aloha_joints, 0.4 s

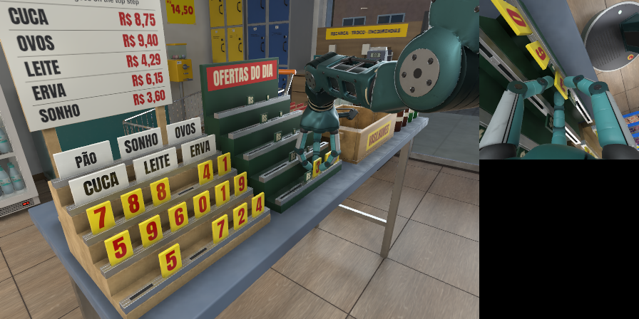R joints 35 7 85 -22 -58 -145, 393 -259 62, 1 0 -100, -44 90 -1, 21, tips 0 -19 153, 16 9 152, -16 9 152. Torso joints 835. Camera 113 376 354, 60 -71 -38, -77 -63 -3
[0.608, 0.128, 1.487, -0.378, -1.009, -2.525, 0.14, 0.000, -0.019, 0.153, 0.016, 0.009, 0.152, -0.016, 0.009, 0.152, 0.835]

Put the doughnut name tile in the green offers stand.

[0.607, 0.126, 1.523, -0.370, -1.039, -2.538, 0.14, 0.000, -0.019, 0.153, 0.016, 0.010, 0.153, -0.017, 0.009, 0.153, 0.835]
